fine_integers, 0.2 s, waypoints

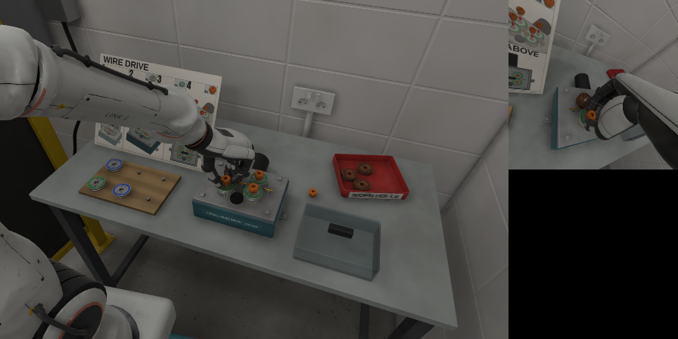R 491 -142 123, 0 1 -100, 76 -65 -1, 17, tips 20 46 176, 34 84 178, 9 85 178, -14 61 80, -31 59 72. Base. Camera -69 -294 699, 72 10 -68, 18 -98 4
49053,-14203,12279,-28478,-13107,-22,1719,2036,4609,17600,3403,8406,17761,857,8510,17770,-1404,6146,7953,-3104,5920,7225,0,0,0

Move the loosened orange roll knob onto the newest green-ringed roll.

49014,-14264,12227,-30002,-9230,95,249,2104,5708,17303,3239,7758,17568,832,7814,17497,-1424,6185,7917,-3047,5916,7229,-4,-8,4
